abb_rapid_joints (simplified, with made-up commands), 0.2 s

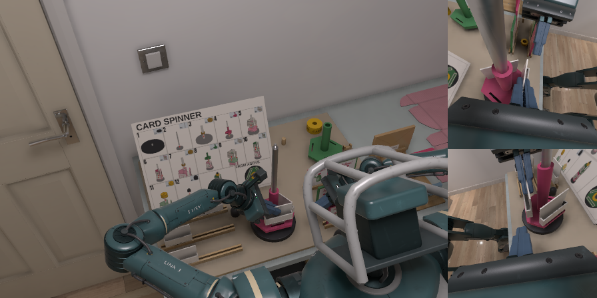R joints 92 57 -110 120 -57 31 -55, 379 -65 117, 0 79 -61, 100 0 1, 0. L joints 97 47 -108 113 -61 37 -44, 408 37 133, -2 -71 -70, -100 4 -1, 2. Torso joints 359. Base. Camera -299 335 1202, 67 -15 -73, -29 -96 -6
T_ROB_R: MoveAbsJ [92.0,56.9,-110.4,119.9,-56.7,30.9,-54.7], v10, fine, tool0;
T_ROB_R: g_MoveTo 0.0;
T_ROB_L: MoveAbsJ [96.5,46.8,-108.4,113.3,-61.2,37.3,-44.4], v10, fine, tool0;
T_ROB_L: g_MoveTo 2.0;
Set_torso [359.4];
Set_base [0.0,0.0,0.0];

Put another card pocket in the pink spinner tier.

T_ROB_R: g_MoveTo 0.5;
T_ROB_L: MoveAbsJ [96.5,46.7,-108.4,113.4,-61.2,37.2,-44.3], v10, fine, tool0;
T_ROB_L: g_MoveTo 0.0;
